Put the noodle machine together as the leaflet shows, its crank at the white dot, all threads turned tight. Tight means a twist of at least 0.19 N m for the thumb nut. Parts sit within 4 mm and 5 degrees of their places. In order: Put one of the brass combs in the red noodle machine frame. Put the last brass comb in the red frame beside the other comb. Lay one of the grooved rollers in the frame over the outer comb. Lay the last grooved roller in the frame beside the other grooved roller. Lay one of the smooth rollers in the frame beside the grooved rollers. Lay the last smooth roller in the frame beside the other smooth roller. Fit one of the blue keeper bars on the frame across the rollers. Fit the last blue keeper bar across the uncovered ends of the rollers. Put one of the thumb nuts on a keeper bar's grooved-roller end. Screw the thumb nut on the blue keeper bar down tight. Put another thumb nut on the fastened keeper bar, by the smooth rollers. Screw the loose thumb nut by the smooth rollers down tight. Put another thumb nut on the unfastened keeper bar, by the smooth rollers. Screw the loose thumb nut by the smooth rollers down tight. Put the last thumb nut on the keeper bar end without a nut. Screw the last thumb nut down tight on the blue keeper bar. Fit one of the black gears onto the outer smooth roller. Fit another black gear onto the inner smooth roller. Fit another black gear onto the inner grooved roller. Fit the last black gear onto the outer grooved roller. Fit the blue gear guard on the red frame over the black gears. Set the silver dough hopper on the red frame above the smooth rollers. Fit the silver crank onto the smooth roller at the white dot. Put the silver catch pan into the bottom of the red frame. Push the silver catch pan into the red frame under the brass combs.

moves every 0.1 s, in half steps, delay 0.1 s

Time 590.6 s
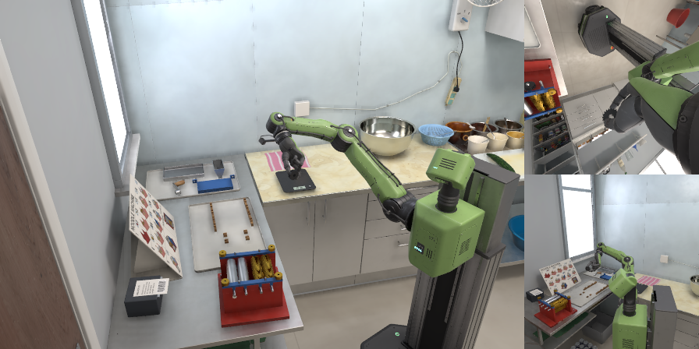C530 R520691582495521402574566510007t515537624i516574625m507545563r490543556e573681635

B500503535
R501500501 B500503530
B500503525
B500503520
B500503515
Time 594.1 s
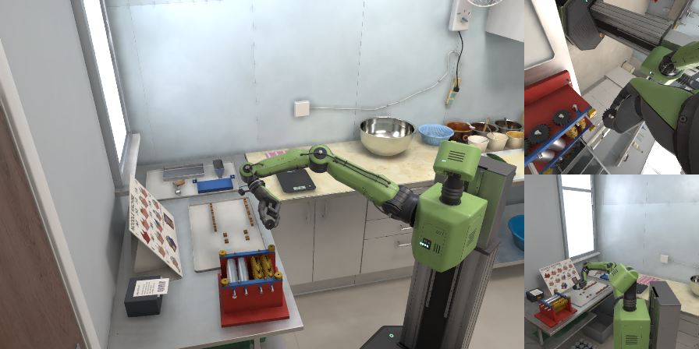C530 R496739569487532406593537500007t517537624i515575625m507545563r490543556e549698621

R476598495517522495500
R484582474517518498500
R494548459513512502500
R501514458506506503500
R502500473
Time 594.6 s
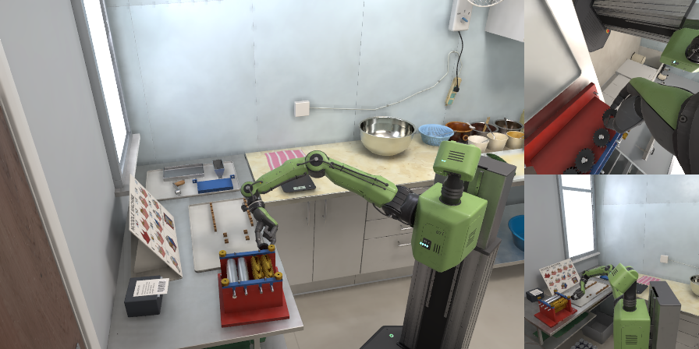C530 R492756563475542413593537491007t516537624i515574625m507545563r490543556e547700619

R502498490
Rt501518493i502485497
Rt500511496i501491499
Rt500509497i501493499
R500498497499500501500
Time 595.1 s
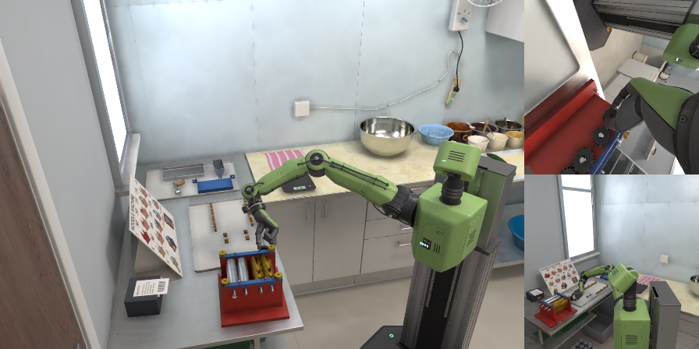C530 R493756562475542413593537491008t515537624i515575625m507545563r490543556e547699619

R499500493496502504500i501492499
R499500490
R500500489499502501500
R502498487
R503498489501500501500
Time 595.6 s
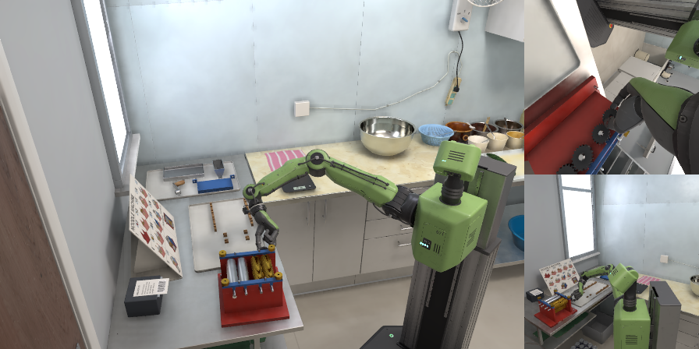C530 R492756559472540413592539489008t515537624i515575625m507545563r490543556e548699620

R502500493
hold
hold
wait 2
R501498499
R502498493
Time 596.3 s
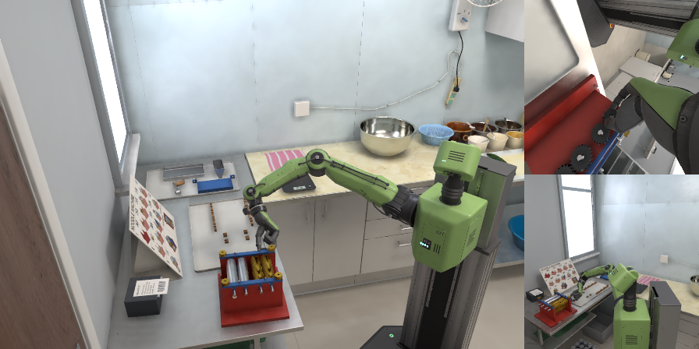C530 R493756558472541413591539489008t515537624i515575625m507545563r490543556e548699620

R502498487
R503498486500500503500
R503500486
hold
R500498497
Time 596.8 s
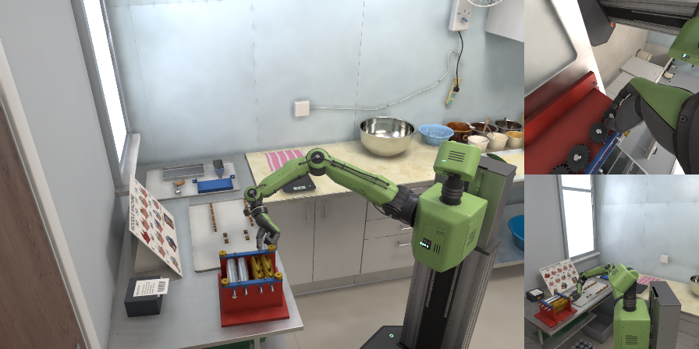C530 R493756555472540413591540489008t515537624i515575625m507545563r490543556e548698619

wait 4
Rt501508497
Rt500504499i500496500
Rt500499500i500501500
Rt500498500i500502500
Rt500497500i500503500
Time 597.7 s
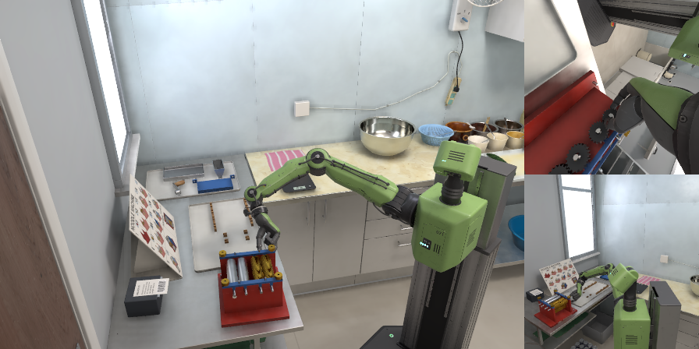C530 R493756555472540413591541489009t515537624i515577625m507545563r490543556e548698619

Rt500495500i500504500
Rt500485501i500509500m500499503r500499503
Rt500476501i500515500m500499506r500498506
Rt500478500i500515499r500498507
Rt500488500i500514499m500500506r500498506
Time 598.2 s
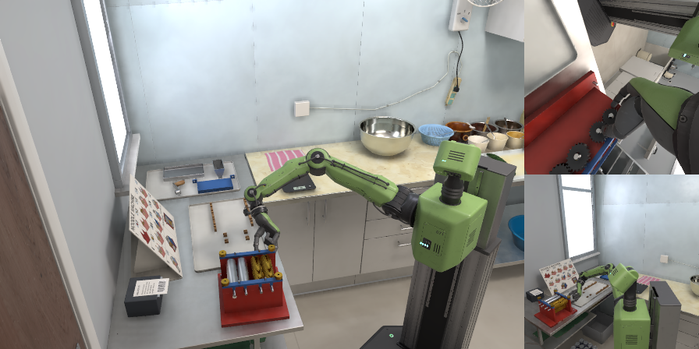C530 R493756556472540413591541489036t515515625i516587626m507544568r490541561e548698619

Ri499510499m500500506r500499505
R500500503
R498500513t500501500i498506499
R498500521500500497500i499497500
R496502525500498497500i500491501
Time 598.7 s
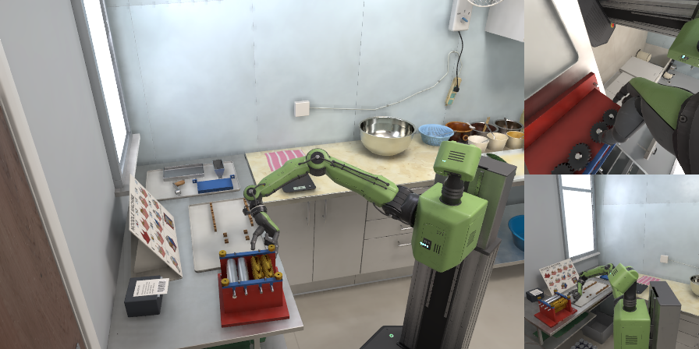C530 R493756558473540413591540490044t515512625i515597625m507544574r490540566e548699620

R498502518499498499500i501488501
Ri501490500
R500498500i500493500
hold
hold
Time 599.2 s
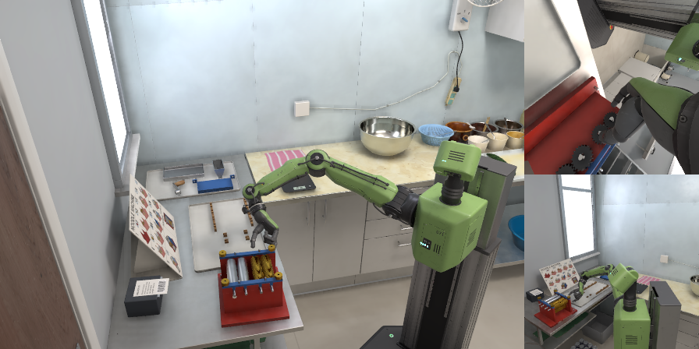C530 R492756560473540412591539490036t515512625i515582626m507544574r490540566e548700620

R498490504499502499500
R494476511496502498500
R492454515494502497500
R492432515494502497500
R497420503497500500500
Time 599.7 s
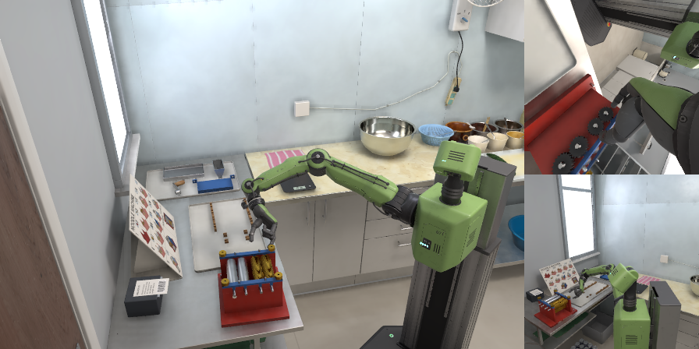C530 R491747563473538411592537487036t515512625i515582626m507544574r490540566e549698621

R502420487501498501500
R505434482503496503500
R505452482504496504500
R503472489
hold
